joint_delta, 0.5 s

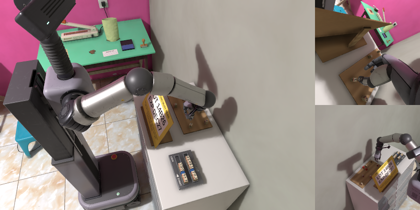R joints 127 7 2 73 25 -66 -121, 531 -125 112, 3 -11 -99, -25 96 -12, 13, tips 13 22 104, 13 57 105, 5 37 62, -8 34 55. Torso joints 813. Base. Camera 264 -672 899, 14 63 -76, 97 -23 -2

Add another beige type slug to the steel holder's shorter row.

R373340610280332314269501t500500500i500499500m500500500r500500500 B500500500
